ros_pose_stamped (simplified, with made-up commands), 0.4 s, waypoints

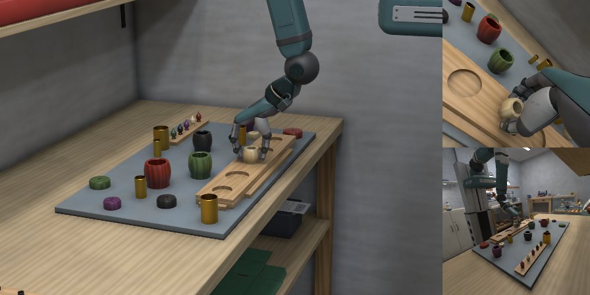R 450 -9 58, 0 -1 -100, 100 -5 0, 34, tips 15 21 125, 24 70 126, 6 71 125. Base. Camera -90 1494 623, 36 -88 -33, -93 -37 -2
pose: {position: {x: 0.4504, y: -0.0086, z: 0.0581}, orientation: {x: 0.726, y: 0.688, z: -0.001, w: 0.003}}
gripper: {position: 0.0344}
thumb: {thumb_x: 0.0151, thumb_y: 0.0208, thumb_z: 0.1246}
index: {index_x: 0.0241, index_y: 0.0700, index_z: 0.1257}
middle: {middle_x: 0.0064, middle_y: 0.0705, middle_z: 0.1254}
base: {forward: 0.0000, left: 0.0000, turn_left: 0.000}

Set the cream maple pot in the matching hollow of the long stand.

pose: {position: {x: 0.4504, y: -0.0087, z: 0.0581}, orientation: {x: 0.726, y: 0.688, z: 0.000, w: 0.003}}
gripper: {position: 0.0510}
thumb: {thumb_x: 0.0151, thumb_y: 0.0141, thumb_z: 0.1247}
index: {index_x: 0.0241, index_y: 0.0795, index_z: 0.1257}
middle: {middle_x: 0.0064, middle_y: 0.0789, middle_z: 0.1253}
base: {forward: -0.0002, left: 0.0000, turn_left: 0.001}
